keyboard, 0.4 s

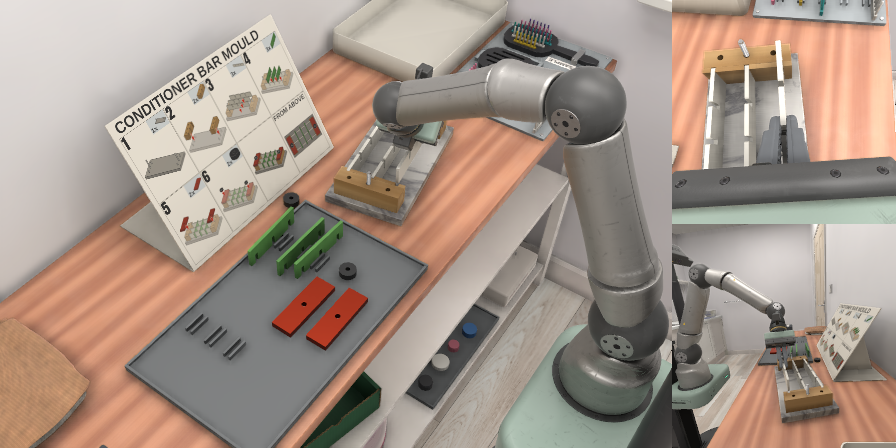R 157 962 1150, 27 77 57, 91 -1 -42, 5. Camera 1062, 0 72 69, 100 0 0

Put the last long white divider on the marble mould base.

> d1 f10 x5
